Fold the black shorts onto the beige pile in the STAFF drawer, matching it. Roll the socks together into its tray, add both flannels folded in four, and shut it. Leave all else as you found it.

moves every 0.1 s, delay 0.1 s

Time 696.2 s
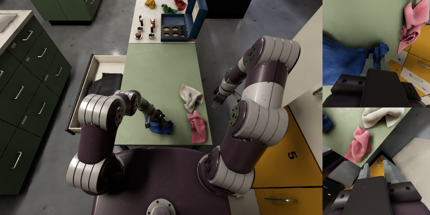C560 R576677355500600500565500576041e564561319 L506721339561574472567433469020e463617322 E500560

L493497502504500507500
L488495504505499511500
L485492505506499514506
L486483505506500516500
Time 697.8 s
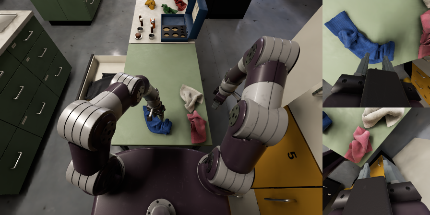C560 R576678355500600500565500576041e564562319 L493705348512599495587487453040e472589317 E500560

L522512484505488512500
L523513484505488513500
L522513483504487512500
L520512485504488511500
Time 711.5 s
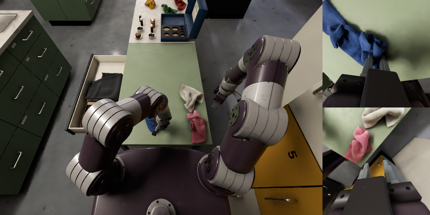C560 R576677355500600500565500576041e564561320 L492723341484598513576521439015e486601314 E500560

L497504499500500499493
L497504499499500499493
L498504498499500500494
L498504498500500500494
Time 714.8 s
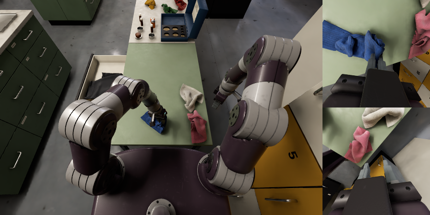C560 R576677355500600500565500576041e564561319 L499709342525596490589473465010e471592317 E500560

L492502502497502492500
L486503506494504485500
L488504506495505486500
L492505503497506491500
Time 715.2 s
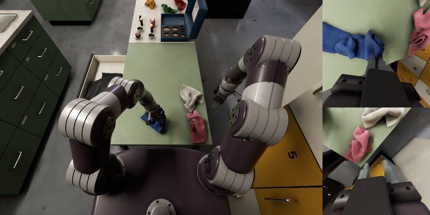C560 R576677355500600500565500576041e563561319 L496710343535592485585462463010e465596319 E500560

L495505501497506493500
L495505502497506493500
L492508504495506490500
L488510507494506488500
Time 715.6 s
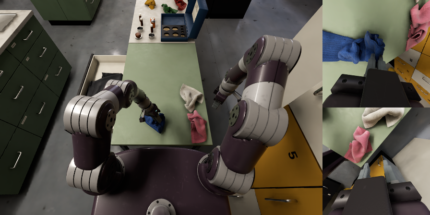C560 R576677355500600500565500576041e564561319 L494712345545586476576449459010e460603323 E500560

Re500501502 L485510509495505490500e484523525
Re500500502 L485508508496504493500e488509535
L490504504498503497500e493501526
hold
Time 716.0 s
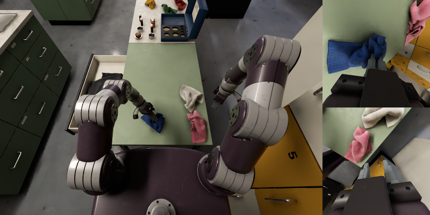C560 R576677355500600500565500576041e564561319 L488717348555576464564435459010e454613334 E500560

hold
hold
hold
L499500500500500499500
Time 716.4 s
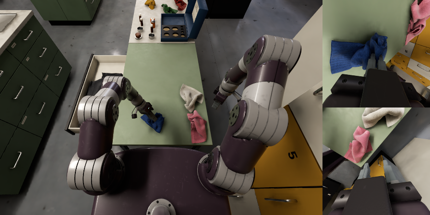C560 R576677355500600500565500576041e564561319 L487717349554576464563435458010e453612336 E500560

L500499499500500499510
L503497497
L502496497501500501504
L497497501503500504500
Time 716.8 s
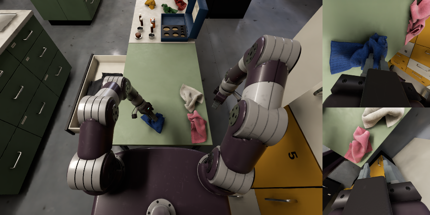C560 R576677355500600500565500576041e564561319 L488717348555575464563434458020e454612336 E500560

L492496505505500508500
L488494506507500511500
L487489507508500513506
L487481507509500514500
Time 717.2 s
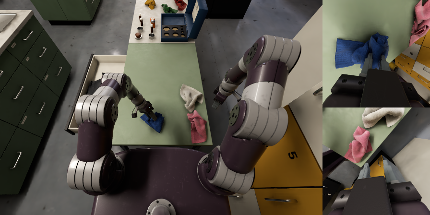C560 R576677355500600500565500576041e564561319 L485715350546583470569445454024e455605335 E500560

L485476505510501514507
L480478502509505513500
L475482500509508512506
L473484500509509511500
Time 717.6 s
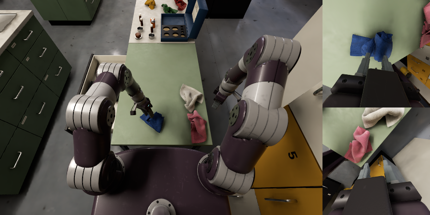C560 R576677355500600500565500576041e564561319 L478706353528594482577467445037e458590331 E500560

L472485500508509511507
L472485500508509511500
L477487499508507509500
L488492499504504505500
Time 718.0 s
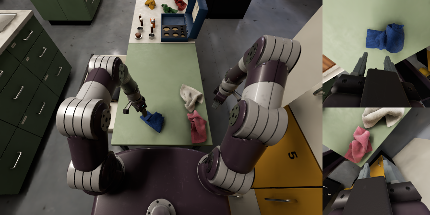C560 R576677355500600500565500576041e564561319 L466700354511599493572487431050e457579327 E500560

L496497499
hold
hold
hold
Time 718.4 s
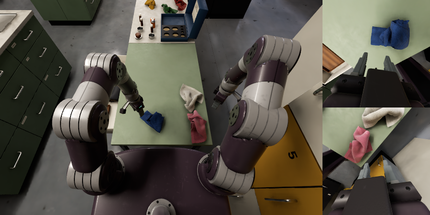C560 R576677355500600500565500576041e564561319 L463698354506600496570493428050e456577326 E500560

hold
hold
L501500498 B500501500
L502500497 B501502500
L502499497 B502503500
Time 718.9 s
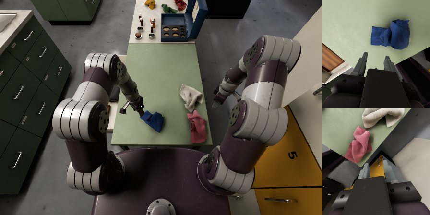C560 R576677355500600500565500576041e564561319 L464698354506600496570493428050e456577326 E500560

L503499497 B503504500
L504500497 B503505500
L505500496 B503506500
L506499495 B504507500
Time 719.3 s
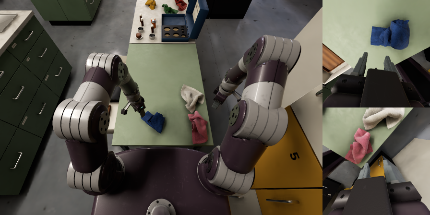C560 R576677355500600500565500576041e564561319 L465698353506600496570493429050e458577326 E500560

L506499494 B504507500
L506499494 B504507500
L508499494 B505508501
L509499494 B505509501
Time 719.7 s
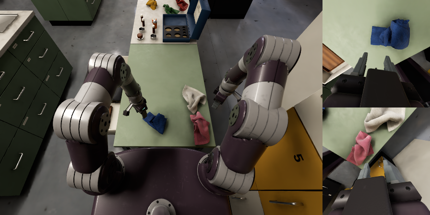C560 R576677355500600500565500576041e564561319 L468698351506600496570493428050e460576325 E500560

L508500495 B505509500
L508499495 B505509500
L508499494 B505509500
L508499493 B505509500
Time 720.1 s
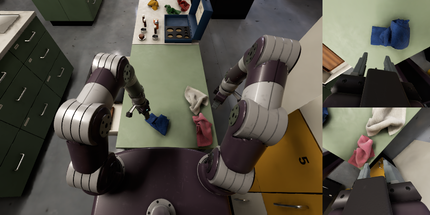C560 R576677355500600500565500576041e564561319 L472698348506600496569493428050e463576324 E500560

L509499493 B506508500
L508500494 B505508500
L508500495 B505508500
L507499494 B505508500
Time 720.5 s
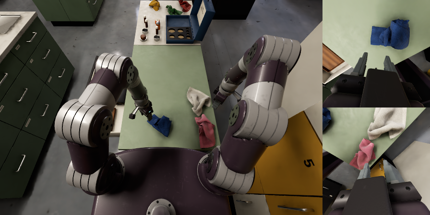C560 R576677355500600500565500576041e564561319 L476698346506600496570493428050e465575323 E500560

L506499495 B504508500
L506499495 B504507500
L506499495 B504506501
L505499496 B503505501
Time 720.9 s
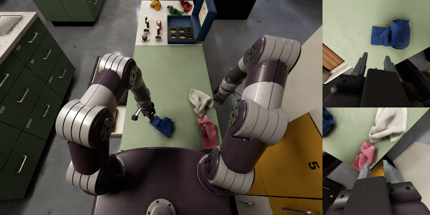C560 R576677355500600500565500576041e564561319 L479698344506600496569493428050e468575322 E500560

L504500497 B502505500
L504499497 B502504500
L502499497 B502503500
L501499498
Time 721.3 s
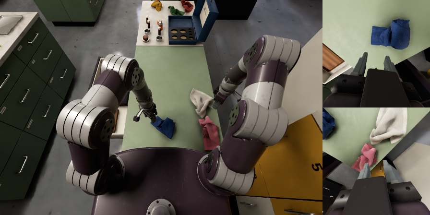C560 R576677355500600500565500576041e564561319 L481698343506600496570493429050e469575321 E500560

hold
hold
hold
hold
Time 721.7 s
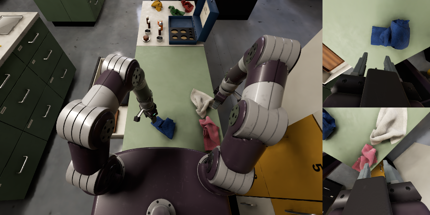C560 R576677355500600500565500576041e564561319 L482698343506600496570493429050e470575321 E500560

hold
hold
hold
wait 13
L516504495501498502500
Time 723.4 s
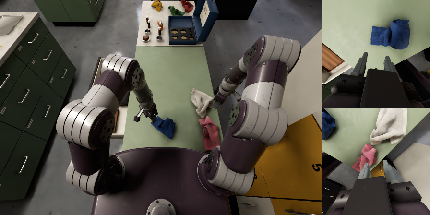C560 R576677355500600500565500576041e564561319 L482698343506600496570493428050e470575321 E500560

L532509491503495504500
L538511489504494504500
L539511489503494504500
L538510489503494504500
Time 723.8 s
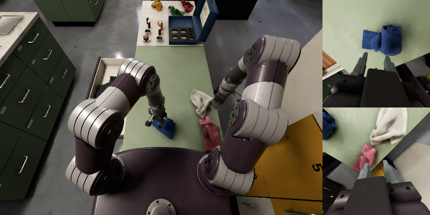C560 R576677355500600500565500576041e564561319 L495702339500600500574500433050e480578319 E500560

L538510489503494504503
L537511489503494503500
L535512490503495503500
L521516493
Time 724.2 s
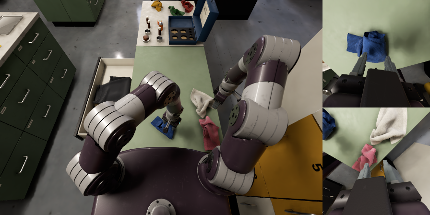C560 R576677355500600500565500576041e564561319 L511707335493600505580508440053e495584313 E500560

L507521497501499500500
L500523500
L498523500
L499523499
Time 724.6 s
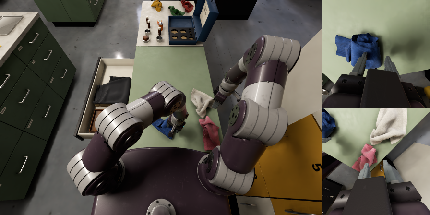C560 R576677355500600500565500576041e563561319 L515717334492599505581510442053e500594311 E500560

L499522499500500499488
L497513501
L495504502501500500489
L494505502
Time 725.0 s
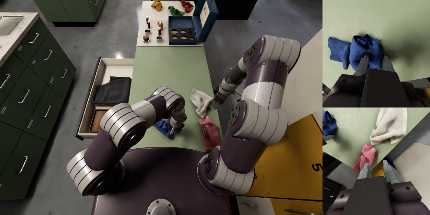C560 R576677355500600500565500576041e564561320 L515723335492599506581510442031e500601313 E500560

L493505502500500500490
L492505503500500501490
L492505503501501502490
L492505502501500503490
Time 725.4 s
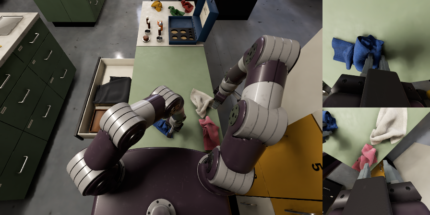C560 R576677355500600500565500576041e564561320 L513723337490599508581513442015e500601314 E500560

L493506502502500503493
L494505501501500502493
L495506499500500500495
L495506499500500500495
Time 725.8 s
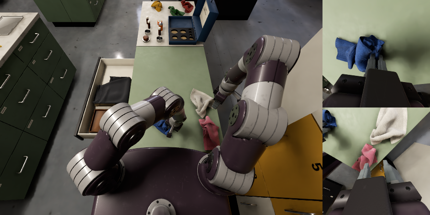C560 R576677355500600500565500576041e563561320 L511723338487599510580517442009e499602313 E500560

L496505499500500500495
L496506499
hold
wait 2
L496505499499500500500
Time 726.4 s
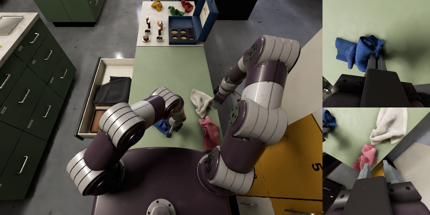C560 R576677355500600500565500576041e563561320 L511723338487599510580517442009e499602313 E500560

L495500499496500496500
L494495499493500492500
L495491500492500490500
L495487501492500489500
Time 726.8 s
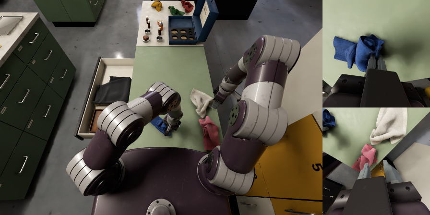C560 R576677355500600500565500576041e563561319 L510721337494600503581507442008e497599316 E500560

L493484503493500489500
L491482506493500488500
L488483508492501488500
L486487509491501488500
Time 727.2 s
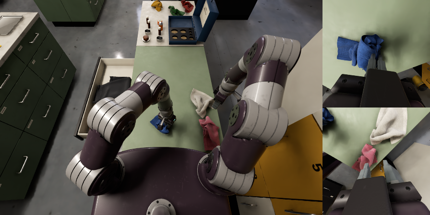C560 R576677355500600500565500576041e563561319 L507715339511599492581486442008e488593321 E500560

L484491510492500488500
L483493511492500488500
L482496512492500488500
L482500511492500488500
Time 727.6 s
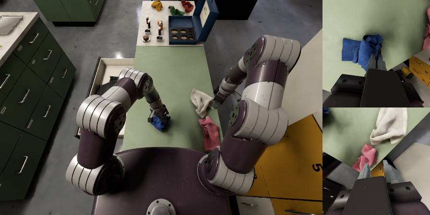C560 R576677355500600500565500576041e564561319 L501711344529594479576465445008e475593327 E500560

L484503510492500488500
L486507508492500488500
L489511506492500488500
L492513504493500489500
